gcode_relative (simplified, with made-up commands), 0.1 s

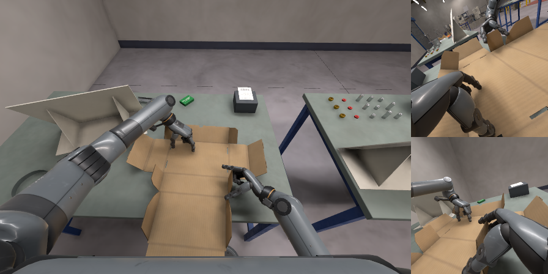R 376 -83 59, 8 86 -51, 99 -2 12, 68, tips 17 -11 123, 29 104 124, 6 44 75, -13 41 66. L 567 103 17, -21 4 -98, 11 99 2, 55, tips 18 3 123, 28 -94 125, 6 -44 75, -13 -40 67. Base. Head 0 52. Camera 121 0 659, 62 0 -79, 0 -100 0

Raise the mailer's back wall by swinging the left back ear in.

T2 G91 G1 X0.0 Y0.0 Z0.0 A0.0 B0.0 C0.0 S39.9
